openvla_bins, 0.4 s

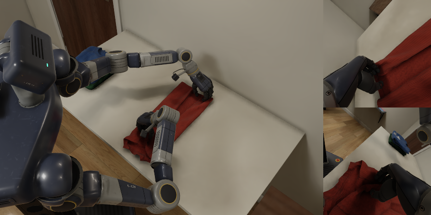R -68 113 1288, 0 64 77, -72 -53 45, 34, tips 15 22 125, 21 71 126, 4 72 125, -13 71 122, -28 73 109. L 192 -54 1446, 6 57 82, -78 -48 40, 26, tips 15 -26 124, 21 -68 125, 4 -68 125, -12 -67 121, -28 -70 109. Base. Camera 1897, 0 -64 -77

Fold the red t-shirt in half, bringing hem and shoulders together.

126 127 129 128 128 128 91 128 128 128 128 128 128 128 128 128 128 128 128 128 128 128 127 128 129 128 128 128 71 128 128 128 128 128 128 128 128 128 128 128 128 128 128 128 128 128 128
